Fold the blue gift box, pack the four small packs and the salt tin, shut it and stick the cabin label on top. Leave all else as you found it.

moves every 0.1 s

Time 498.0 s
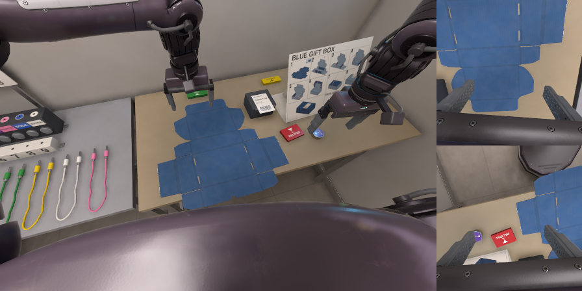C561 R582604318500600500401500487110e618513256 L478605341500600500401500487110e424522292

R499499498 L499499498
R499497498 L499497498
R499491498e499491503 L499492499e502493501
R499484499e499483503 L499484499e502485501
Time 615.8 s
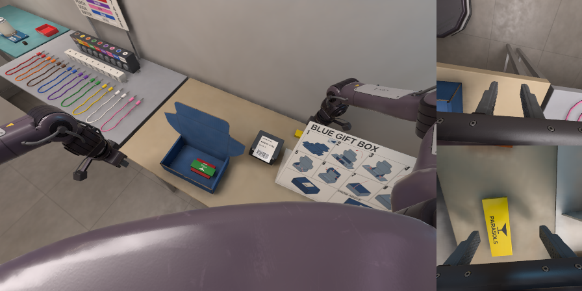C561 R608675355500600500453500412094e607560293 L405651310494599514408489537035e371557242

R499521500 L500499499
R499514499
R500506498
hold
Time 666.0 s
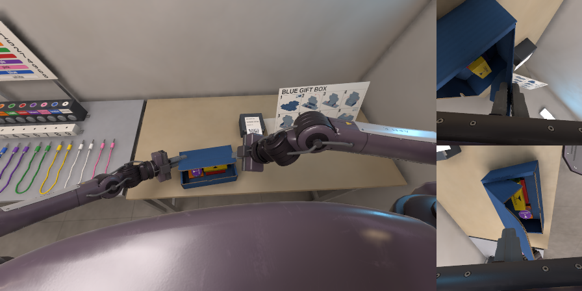C561 R513636311455584532494533406000e618567277 L466661321579537549492427568006e377583241

R438502491e445532557
R439502490e437529550
R440502490e433523542
R444502491e435517532
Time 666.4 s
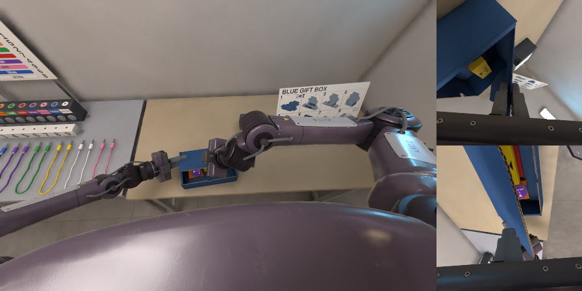C561 R484637307456584532494533406000e593579298 L466661320579537549492427568006e378583240

R453501492501500500500
R468501494
R486500496
R498499498
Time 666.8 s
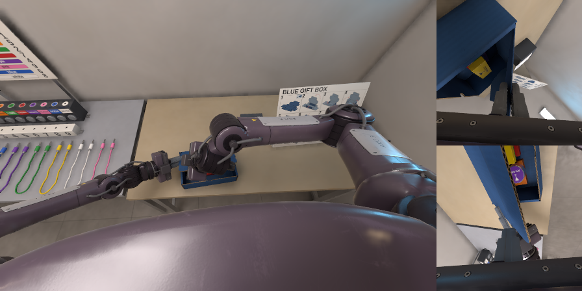C561 R472638305456584533494534406000e576583304 L466661320579537550491427568006e378583240

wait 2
L500501499
hold
R501499498
hold
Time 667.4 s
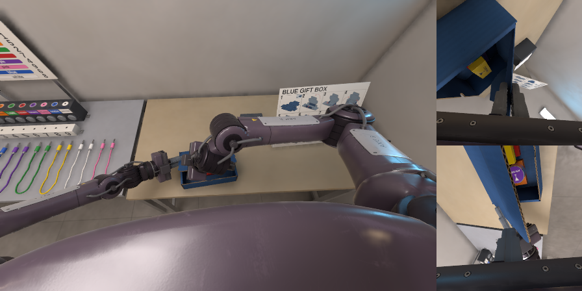C561 R472638305456583533494534406000e576583304 L466661320579537550491427568006e378583240

hold
hold
R503503497500496500500
R504507494500493500500
